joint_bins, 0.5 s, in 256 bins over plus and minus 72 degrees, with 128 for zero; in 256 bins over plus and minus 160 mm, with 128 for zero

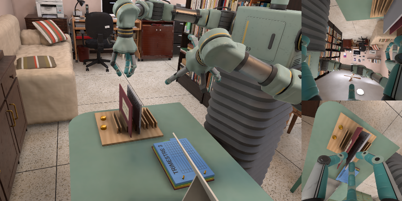R joints 97 40 -94 75 -122 112 18, 588 -290 243, 0 0 -100, -95 31 0, 25, tips 0 -21 147, 18 10 147, -18 10 147. L joints 73 18 -57 76 -92 109 25, 467 -42 326, -50 -71 -50, 83 -24 -50, 142, tips 0 104 131, 90 -52 133, -89 -52 133. Torso joints 435. Base. Camera 1059 447 567, -57 -68 -46, -78 62 7

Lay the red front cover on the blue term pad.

121 129 130 130 127 121 133 45 128 128 128 128 128 128 128 128 128 128 128 128 128 128 128 128 255 128 128 128 128 128 128 128 128 128 128 128 128 128
